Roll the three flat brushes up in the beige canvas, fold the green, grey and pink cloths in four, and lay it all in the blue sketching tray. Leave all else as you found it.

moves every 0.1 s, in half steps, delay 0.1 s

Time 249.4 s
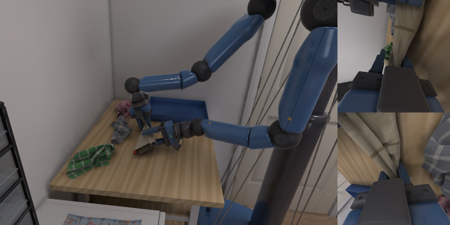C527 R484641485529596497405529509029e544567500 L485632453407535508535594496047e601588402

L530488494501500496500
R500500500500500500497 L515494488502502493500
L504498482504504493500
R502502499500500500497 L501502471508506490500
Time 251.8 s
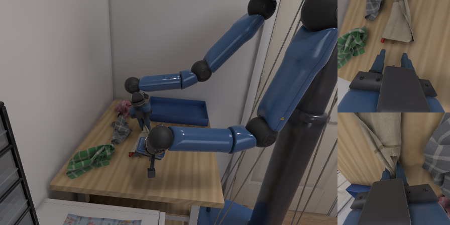C527 R484641485529596497405529509017e544567500 L485633425478575562596528501047e577585400

L468504498508510475500
L470502497507510478500
L475502498505508480500
L481502499504506484500
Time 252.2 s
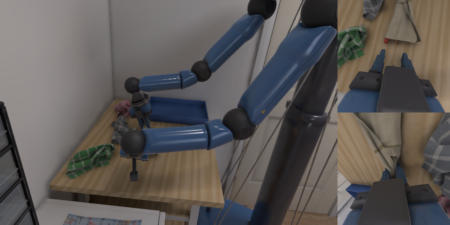C527 R484641485529596497405529509017e544567500 L478634425498573568599509494047e557577396

L487502499502504491500
L492500500500502494500
R502500499
hold
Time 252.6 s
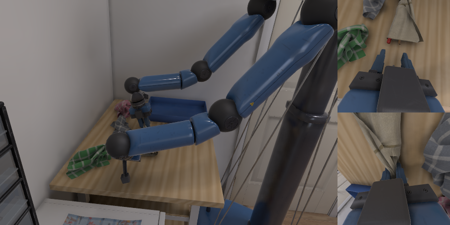C527 R484641485529596497405529509017e544567500 L474635424506571570600500491047e546570395

hold
hold
hold
hold
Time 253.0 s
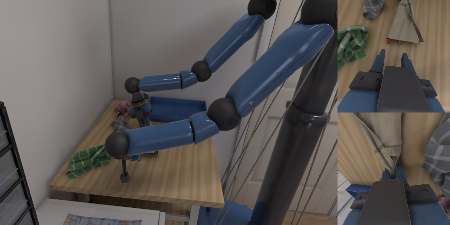C527 R484641484529596497405529509017e544567500 L474635424507571570600500491047e546569395

L498502499
hold
L500500500
hold
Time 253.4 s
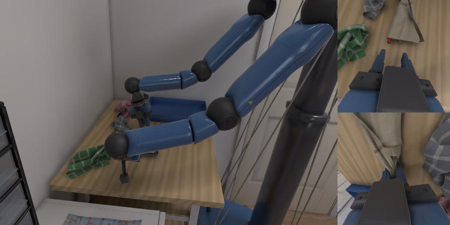C527 R484641484529596497405529509017e544567500 L474635424507571570600500491047e545569395

hold
hold
hold
hold
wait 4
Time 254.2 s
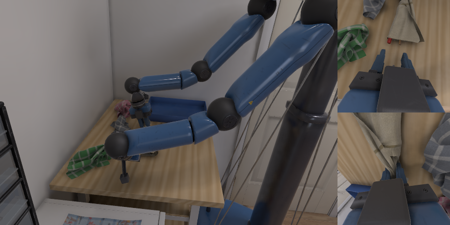C527 R484641484529596497405529509017e544567500 L474635424507571570600500491047e545569395

hold
hold
hold
hold
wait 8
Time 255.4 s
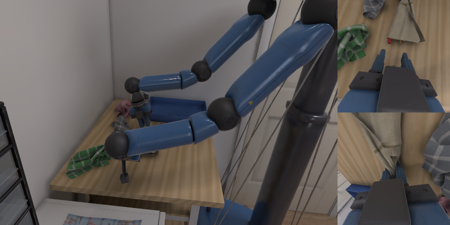C527 R484641484529596497405529510017e544567500 L474635424507571570600500491047e545569395

hold
hold
hold
hold
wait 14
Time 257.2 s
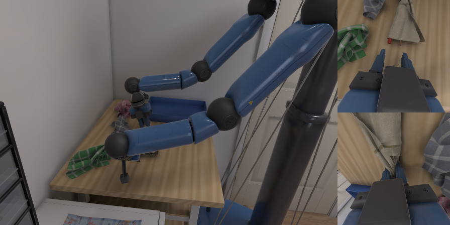C527 R484641484529596497405529510017e544567500 L474635424507571570600500491047e545569395

hold
hold
hold
hold
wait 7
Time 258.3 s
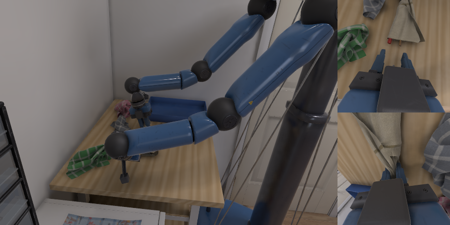C527 R484641484529596497405529510017e544567500 L474635424507571570600500491047e545569395

hold
hold
hold
hold
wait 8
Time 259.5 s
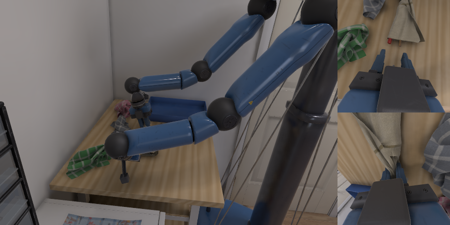C527 R484641484529596497405529510017e544567500 L474635424507571570600500491047e545569395

R500500500500500500497
hold
hold
hold
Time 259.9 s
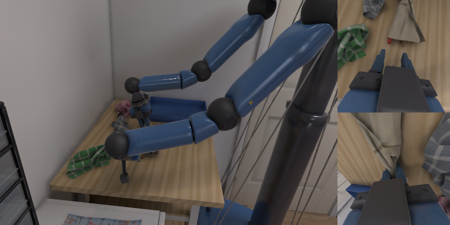C527 R484641484529596497405529509016e543567500 L474635424507571570600500491047e545569395

R500502500502500508494 L500500500494500502497
R500506500502500516500 L501500502488500501500
R502510501501500520500 L503502505482500501500
R501510502502500524500 L506504507478500502491
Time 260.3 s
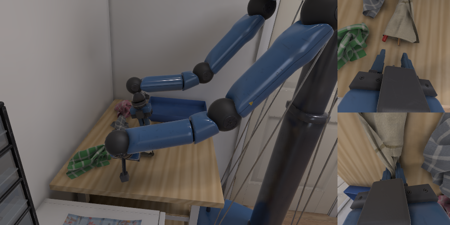C527 R483641484523597498403523510014e547570501 L474635424506574567600500491044e547570396

R501512502503500526495 L504504507476500502500
R501514502502500524500 L503504505474500503495
R501514502503500518500 L501504504474500503500
R499512502503500512510 L502504506474500503500
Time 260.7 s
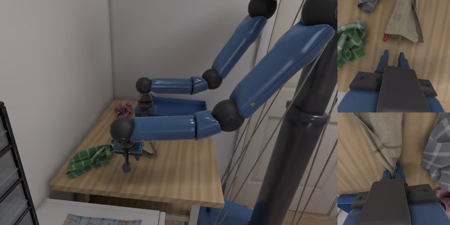C527 R484642485505600499401505509014e558577502 L475636426505585552600500491030e551573400

R498510501502500506500 L502504506474500503500
R500510500501500502509 L501504504474500503500
R502508499 L503504505474500503500
R502506501502500499512 L503502505471500501497
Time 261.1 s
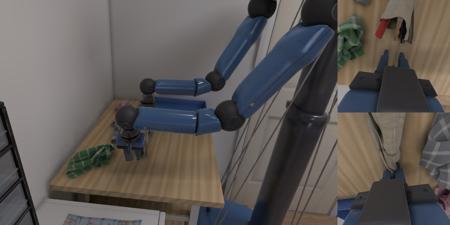C527 R483643485499600499400499510018e561579502 L475637427503594534600500491030e553575404

L503502505469500502500
R502504499499500498513 L503500505472500503500
L503502505476500502500
R500500500500500500507 L503502503478500502500
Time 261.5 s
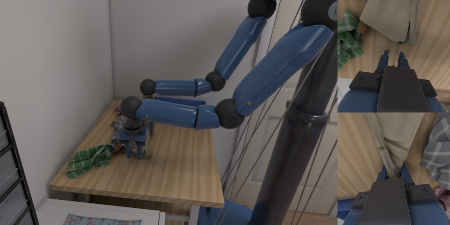C527 R484644485500600500400500510037e562579502 L476637428501599513600500491028e555576409

L503502503484500502500
R500498500500500500503 L503502503490500503500
R500490500 L501504504
R500482500500500500503 L501508504
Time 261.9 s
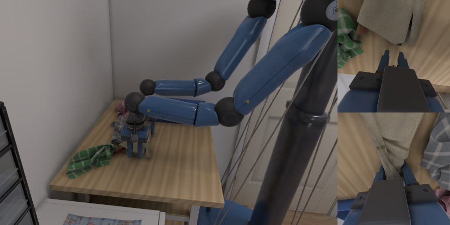C527 R483644485500600500400500510047e561579502 L477638429500600500600500491027e555576412

R500474500 L501510502
R502466501 L501512502
R504458509 L500508500
R507456519 L500506500
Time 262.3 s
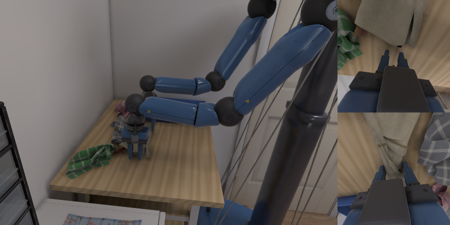C527 R483638485500600500400500510050e562579502 L477640429500600500600500491027e555575413

R508460523 L500504500
R508468523
R504482514
R501494504
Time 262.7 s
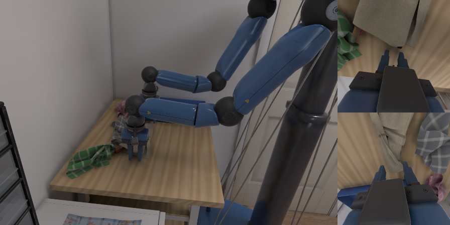C527 R485630489500600500400500510050e563580504 L477641429500600500600500491027e555575413

hold
hold
R491500504500492500494 L502492501500494500500
R482502509500482500488 L505484503500486500503
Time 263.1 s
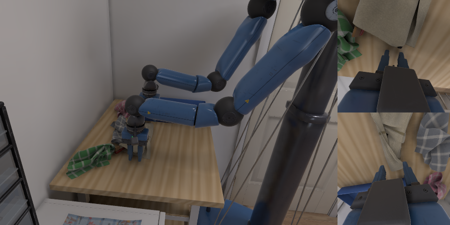C527 R485629490500600500400500509050e563580504 L477641429500600500600500492027e555575413

R476502512500474500500 L505476503500480500500
R475504515500472500490 L507474502499476498505
R477504514500476500500 L507478504500474500500
R482504511501482502500 L507486504500474500500
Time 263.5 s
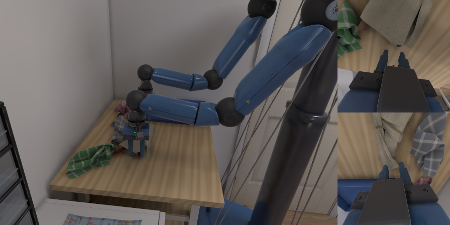C527 R480630493500600500401500490031e559578505 L478636430500600500600500508032e556576413

R489504505501490502500 L507492504500474500500
R495504503 L507496504500472500500
R497502503 L508500506500472500500
R497504503 L508500508500472500500
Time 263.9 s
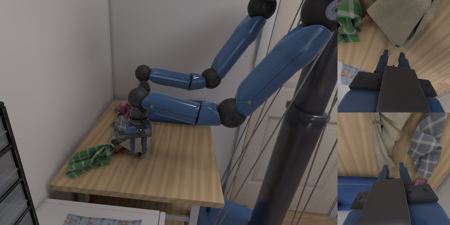C527 R477631494499600500401499484031e557577505 L480634431500600500596500528032e557577413

R496504501 L508500508500470500500
R498504501 L508500508500470500500
R499504502 L508500508500468500500
R499506502 L509500510500468500500
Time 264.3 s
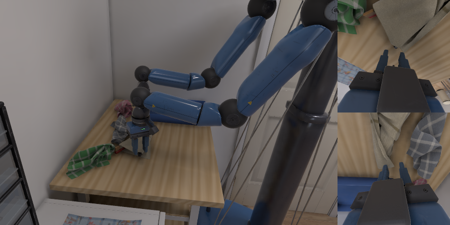C527 R476632494499600500401499484031e556576505 L481635433500600499587500550032e559577413

R498506501 L509500510500468500500
R498504501 L509500510500468500500
R499504502 L509500510500468500500
R499506502 L509500510500468500500
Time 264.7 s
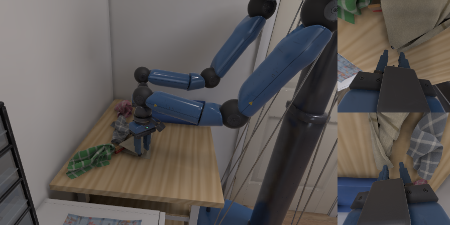C527 R476633495499600500401499484031e556576505 L483635435500600499572501570032e560578414

R500506500 L509498510500468500500
R500506500 L509498510500470500500
R500508500 L506500509500470500500
R498508501 L506500509500470500500
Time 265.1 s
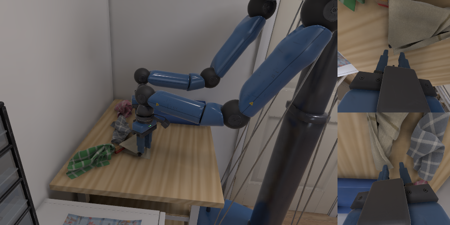C527 R476635495499600500401499484031e556576505 L485635437500600499553501585032e561578415

R498506501 L506500509502472499500
R500508500 L506500509502474499500
R502512499 L508506508500472500500
R502514499 L508510508500472500500
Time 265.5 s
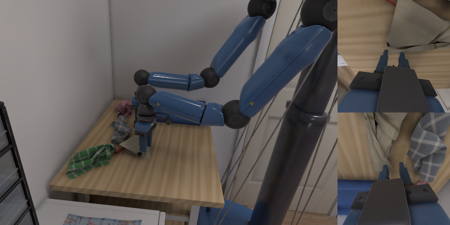C527 R476637495499600500401499484031e555576505 L486635439500600500533500594032e562579415

R500516500 L508516506500472500500
R500516500 L508520506500474500500
R500514500 L505522505500480500500
R500510500500500500494 L503518503500486500500
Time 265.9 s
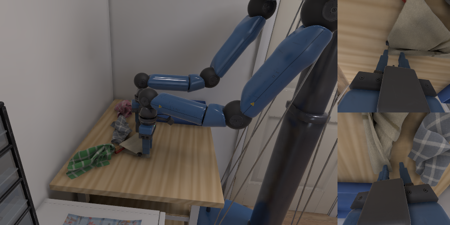C527 R476641495500600500401499484031e555576505 L488639441500600500513500599032e563579415

L501514502
R502502499500500500489 L500510500
R504500501 L500508500
R506500500500500500495 L500508500
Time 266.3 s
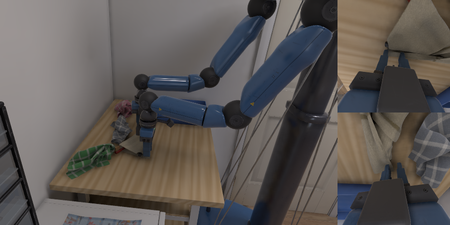C527 R476642495500600500401500484020e555576505 L488642441500600500509500600032e563579416

R506498500 L500506500
R509500502500500500495 L500506500
R509500502 L502506499
R509500502 L502506499
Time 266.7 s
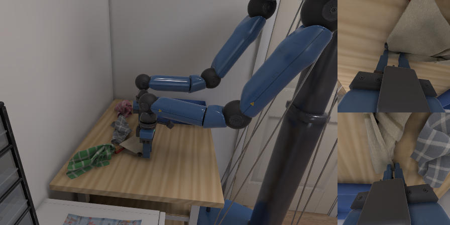C527 R477642495500600500401499484010e557576505 L488644441500600500509500600032e563579416

hold
R504500501500500500496 L500502500
R504498501
L500502500
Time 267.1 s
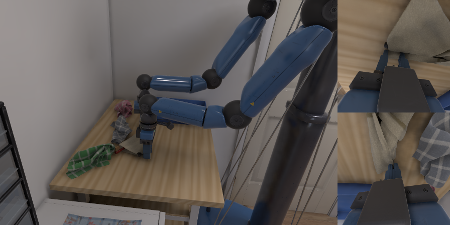C527 R479642496500600500401499484003e558577506 L488645441500600500509500600032e563579416

hold
R502500499
R502500499500500500495
hold
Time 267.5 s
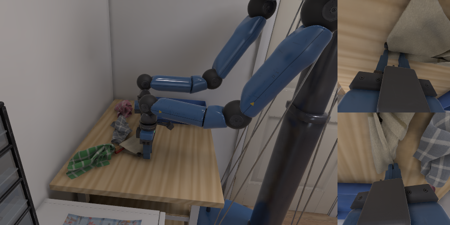C527 R479642496499600500401499484001e558577506 L488645441500600500509500600032e563579416

hold
hold
L500500500
L500502500
L500504500
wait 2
R500500500
L501504502500500500496
L501506502
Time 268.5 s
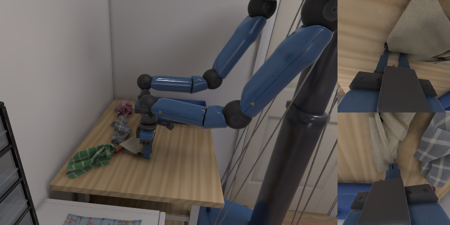C527 R479642496499600500401499484001e559578506 L488645441500600500509500600032e563579416

L501506504498500501490
L501504504498500501496
L503504503499500498490
L501506504499500498490
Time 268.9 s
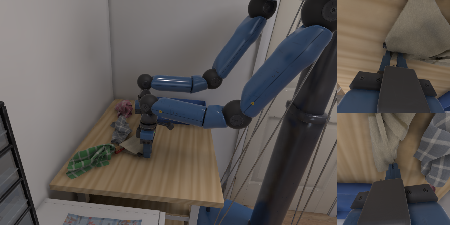C527 R479642496499600500401499484001e559578506 L488645442499600500509500600022e563579416

L501506504500500500492
L503506503
L503506503
L503506503
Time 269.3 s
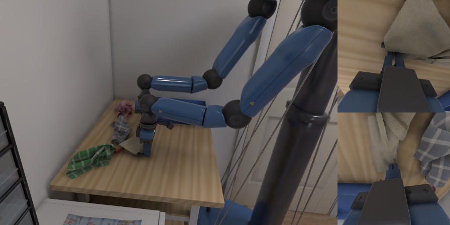C527 R479642496499600500401499484001e559578506 L488645443499600500509500600016e563579416

L503508505499500498494
hold
L503506505
L503506505
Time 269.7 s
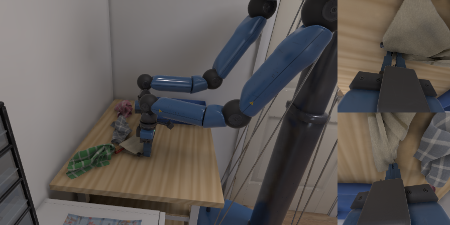C527 R479641495499600500401499484001e559578506 L488645443500600500509500600016e563579416

L502506506498500499494
hold
L502508501500500500495
L502506501
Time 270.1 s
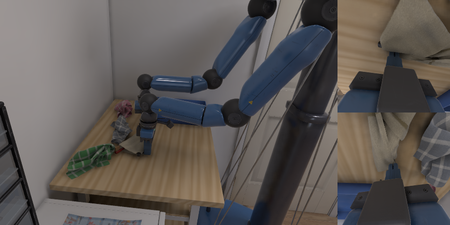C527 R479642496499600500401499484001e559578506 L488645444500600499509501600002e562579417

hold
L502506499499500498500
hold
hold
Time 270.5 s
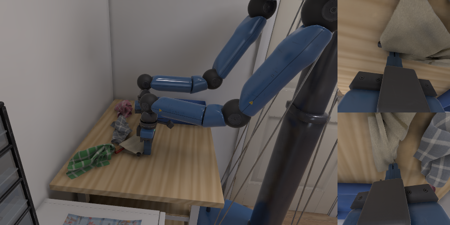C527 R479642496499600500401499484001e559578506 L488645444499600500509500600002e563579417

L502508499
hold
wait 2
R502490501501502502500 L504500499500500500500
R507478502499504504500 L506492498499500502500
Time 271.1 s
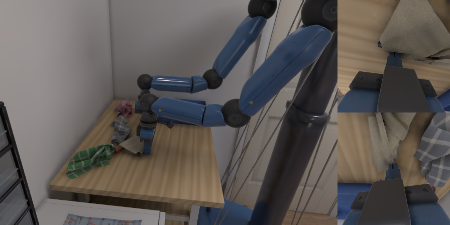C527 R479641496499600500401499484001e559578506 L488645444499600500509500600002e562579417

R511472503500504506500 L506482500500500506500
R515468502500504508500 L506476500502500508500
R519472501498506509500 L506476498502500508500
R518476499498508509500 L508478498500500508500
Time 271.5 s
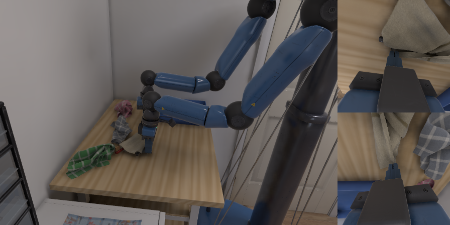C527 R481636496495600500401495487001e564580506 L489642444496600500509500600002e566580416

R518480499500508508500 L508478498500500508500
R520480499500508508500 L510480497500500508500
R522480498499510511500 L510478499501500510500
R523482500499510511500 L512478499501500512500
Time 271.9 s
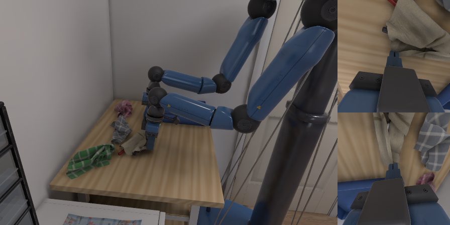C527 R486631496488599499401488493001e571583507 L490637444489599501509500600002e571582414

R525482500501510510500 L510476499501500512500
R524482498501510510500 L512476497501500512500
R524482498499508513500 L512474497501500512500
R526480497500506516500 L512470497502500514500
